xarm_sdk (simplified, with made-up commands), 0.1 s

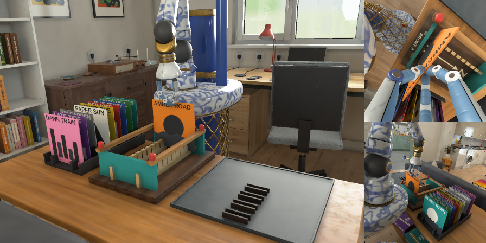R 361 149 226, -7 2 -100, 100 6 -7, 1, tips 0 -10 147, 6 5 146, -6 4 146. Base. Camera 1295 792 502, -80 -52 -30, -53 85 -4
arm.set_servo_cartesian([361.5, 149.3, 225.6, -176.2, -1.5, 93.5])
arm.set_gripper_position(6)
arm.move_thumb(0.0, -10.1, 146.6)
arm.move_index(6.1, 5.0, 145.8)
arm.move_middle(-6.0, 4.4, 146.2)
base.move(0.0, 0.0, 0.0)

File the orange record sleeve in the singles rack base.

arm.set_servo_cartesian([361.6, 148.4, 222.4, -176.3, -1.5, 93.5])
arm.set_gripper_position(14)
arm.move_thumb(0.0, -10.8, 146.4)
arm.move_index(6.9, 4.7, 145.6)
arm.move_middle(-7.0, 5.4, 146.2)
